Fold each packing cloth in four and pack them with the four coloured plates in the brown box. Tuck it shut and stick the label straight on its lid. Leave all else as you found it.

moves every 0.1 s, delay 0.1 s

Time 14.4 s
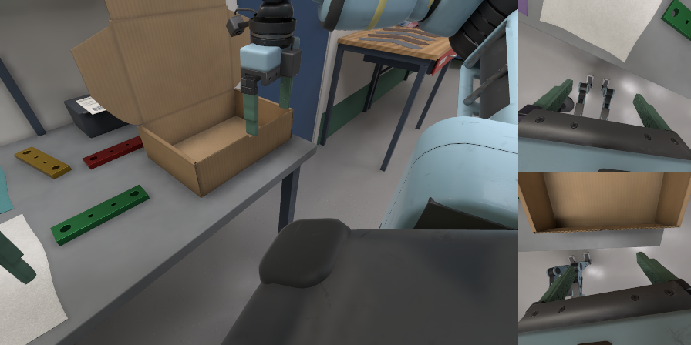C540 R504555357500600500552501585110e579513344 L438555266501600500551500586110e409512195 E441540

hold
E510499
E534496
E568493
E599490
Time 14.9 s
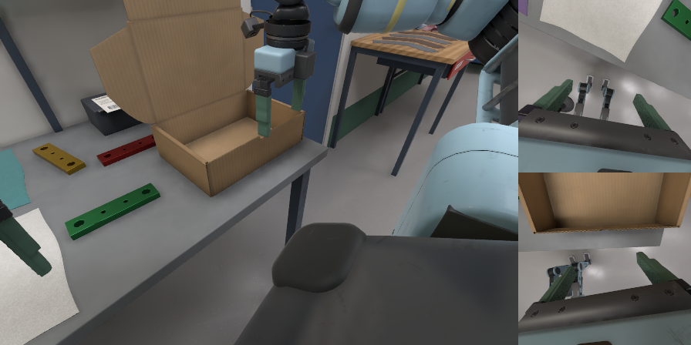C539 R514555356500600500558501581110e588513337 L442556271501600500557500582110e407512202 E446539

E618488
E621487
E605489
E575492
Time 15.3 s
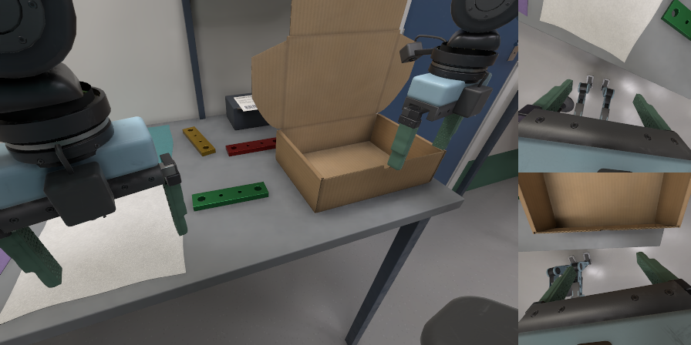C536 R572556334500600500590501544110e629514283 L468557293500600500589500545110e406513248 E474536

hold
hold
hold
hold
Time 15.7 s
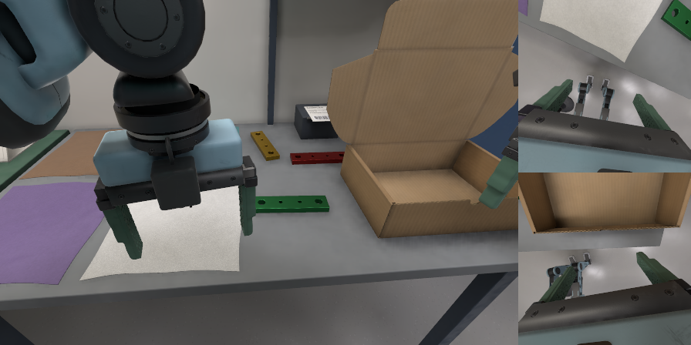C535 R592557317499600500597501526110e637515256 L482557297500600499596500527110e412513266 E485535

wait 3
E508500
E530500
E563500
E597500
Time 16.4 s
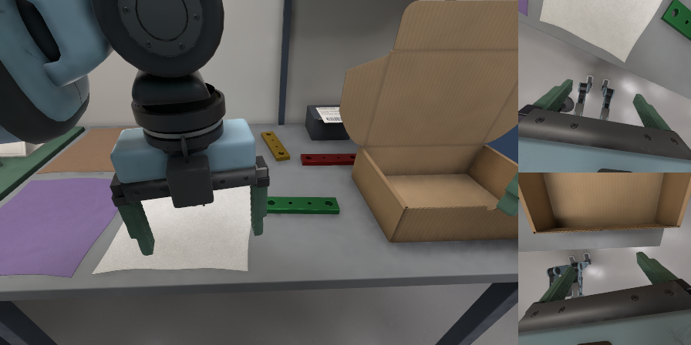C535 R598557311499600500598501519110e639515247 L486557298500600499598500520110e414514272 E489535

E621500
E630500
E624500
E602500
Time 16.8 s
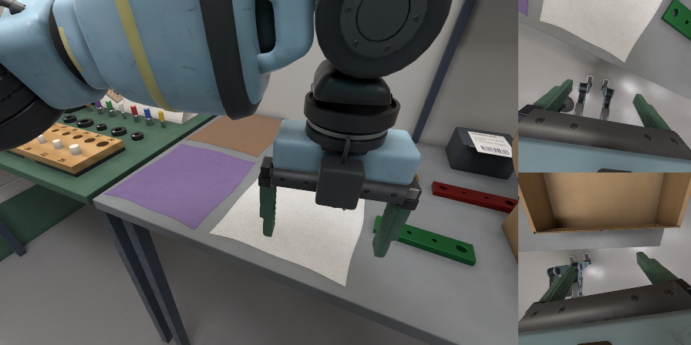C535 R626557253499600500595501469110e631515177 L522557296500600499596500471110e446513307 E518535

E568500
hold
hold
hold
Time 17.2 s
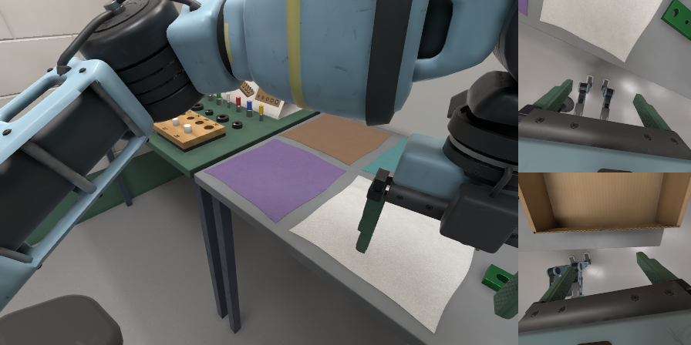C535 R628557215500600500582501443110e610515141 L541557286500600499583500444110e472513319 E535535

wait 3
E499500
E487511
E461537
E429569
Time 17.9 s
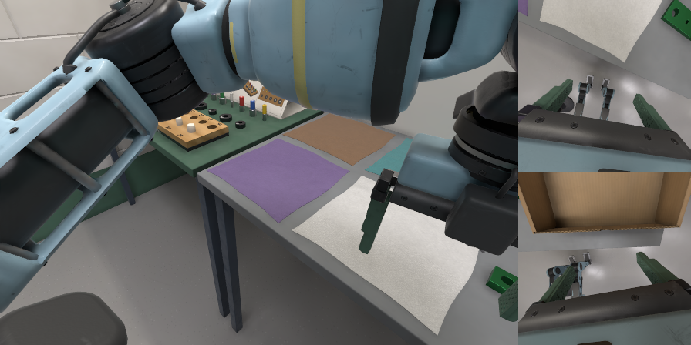C535 R628557216500600500582501443110e611515142 L541557286500600499583500444110e472513319 E534536

E402595
E392604
E402595
E430567
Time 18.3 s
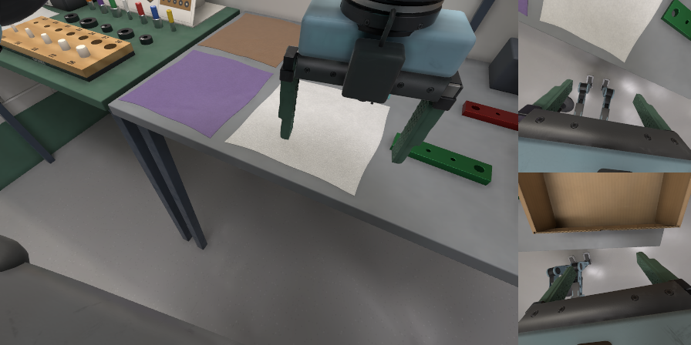C555 R624549266499600500597501476110e634507191 L518550301500600499597500477110e441506308 E514555

hold
hold
hold
hold
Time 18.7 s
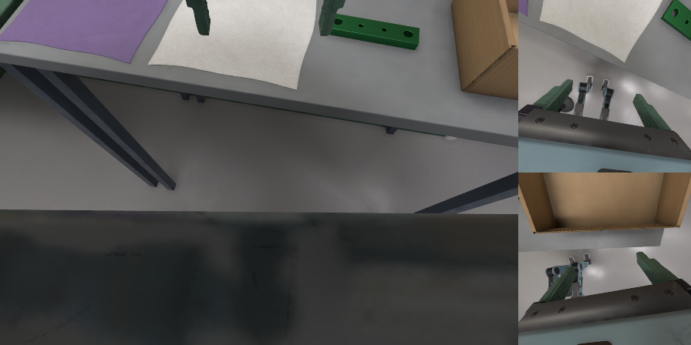C568 R612546299499600500600501500110e640504228 L500546308500600499600500501110e425502295 E500568

hold
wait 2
B502502498
B508507494
B515514489
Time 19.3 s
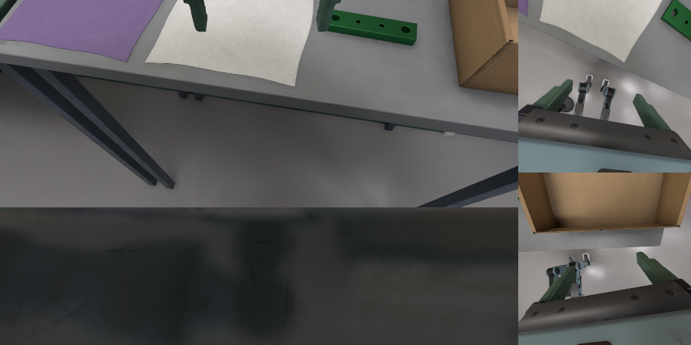C569 R612546299499600500600501500110e640504229 L500546308500600500600500502110e424502295 E500569

B523520484
B529526479
B533530476
B536532474
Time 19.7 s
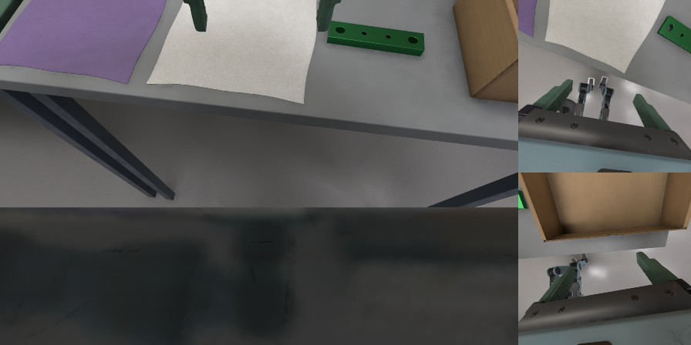C569 R612546299499600500600501500110e640504229 L500546308500600499600500502110e424502295 E500569

B537532473
B536532473
B534530475
B529526479
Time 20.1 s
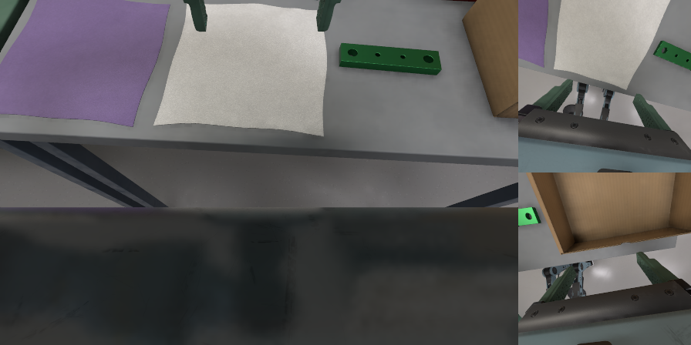C569 R612546299499600500600501500110e641504228 L500546308500600499600500502110e425502292 E500569

B523520483
B517514487
B510508493
hold
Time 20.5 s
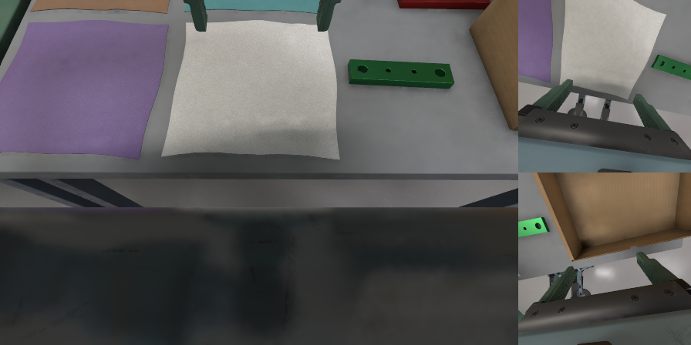C569 R612546299500600500600500500110e640503228 L500546308500600499600500502110e425502295 E500569

hold
hold
hold
hold
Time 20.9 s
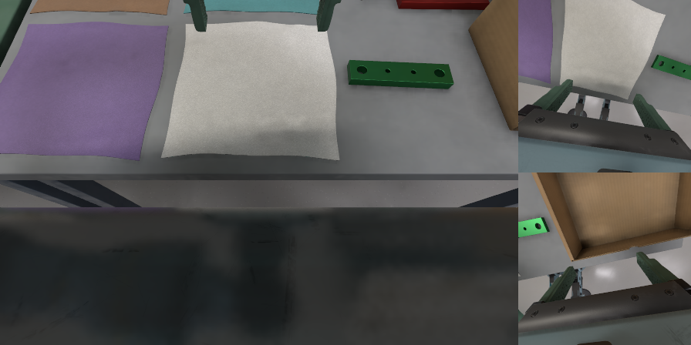C569 R612546299499600500600501500110e640504229 L500546308500600499600500502110e424502295 E500569

hold
hold
L499501500500503500500
L496502501500506500494
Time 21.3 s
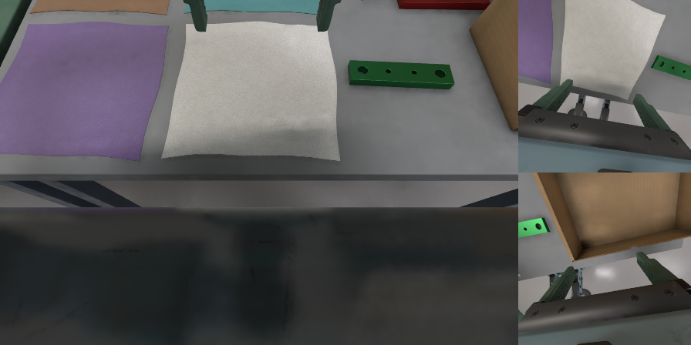C569 R612546299499600500600501500110e640504229 L500546308500600499600500501110e424502295 E500569

L493504503500510500500
L491506504500514500490
L490507504500517500500
L489507504500518500495
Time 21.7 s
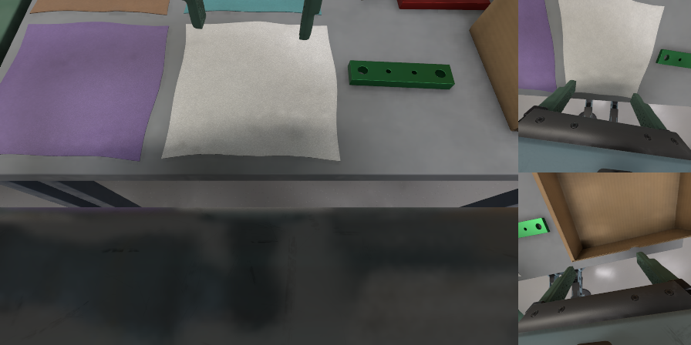C569 R612546299499600500600501500110e640504229 L496548309500600499598500480099e421506296 E500569

L489506504500518500500
L489506503500518500495
L489506504500518500500
L489507504500518501496e491504499
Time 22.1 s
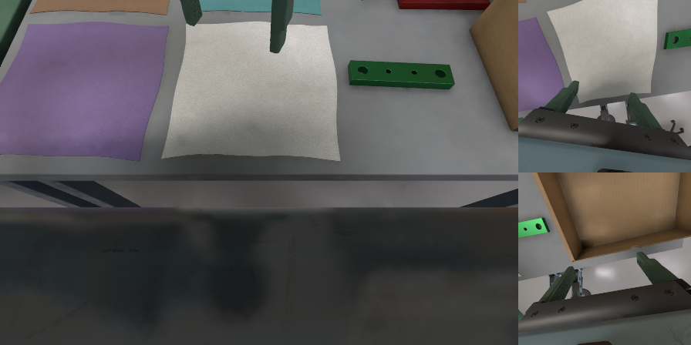C569 R612546299499600500600501500110e640504229 L491551311500600499589499454089e416510296 E500569

L489507504500518501500
L489506504500517500495
L489507504500517500500
L489507504500518500495
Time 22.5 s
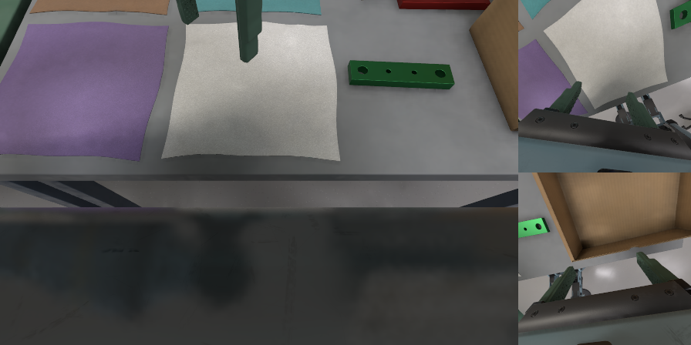C569 R612546299499600500600501500110e640504229 L487554313500600500574500433080e412513296 E500569

L489507504500518500500
L489507504500518500495
L489507504500518500500
L490506504500518500496
